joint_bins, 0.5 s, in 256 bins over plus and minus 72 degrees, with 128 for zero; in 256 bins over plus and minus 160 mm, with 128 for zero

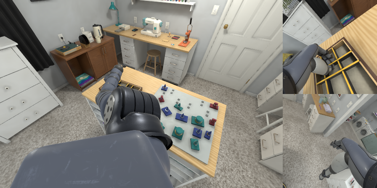R joints 103 39 -74 116 -107 98 -106, 496 -113 1293, 0 0 -100, 100 0 0, 96, tips 15 -12 123, 21 106 124, 4 106 125, -13 107 122, -28 104 102. L joints -30 43 70 52 5 -72 74, -47 849 898, -3 2 -100, 77 -63 -4, 5, tips 15 -36 125, 24 -55 125, 6 -55 126, -10 -41 59, -21 -41 54. Torso joints 828. Base. Head 79 46. Camera 65 80 1540, 13 68 -72, 98 -19 0

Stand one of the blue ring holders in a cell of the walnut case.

128 128 128 128 128 128 128 255 128 128 128 128 128 128 128 128 128 128 128 128 128 128 128 122 122 124 165 139 118 111 55 128 132 128 128 123 128 128 121 128 128 129 132 128 130 131 128 128 128 128 128 128
